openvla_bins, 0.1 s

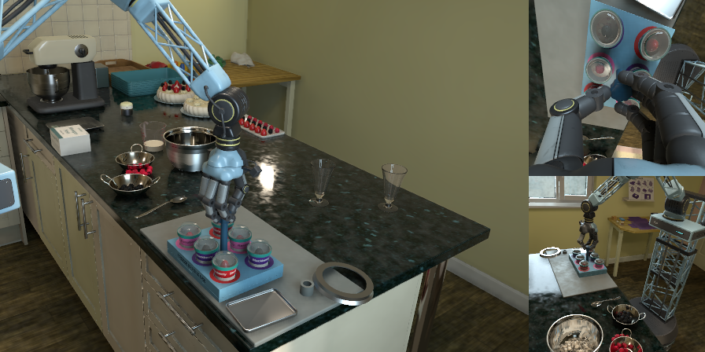R -99 89 1290, -6 92 40, -64 27 -72, 33, tips 0 -21 174, 30 10 174, 0 35 179, -30 7 173. Camera 782, 5 -91 -41

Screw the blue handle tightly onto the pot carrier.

128 128 128 128 128 128 56 128 128 128 128 128 128 128 129 127 128 128 128
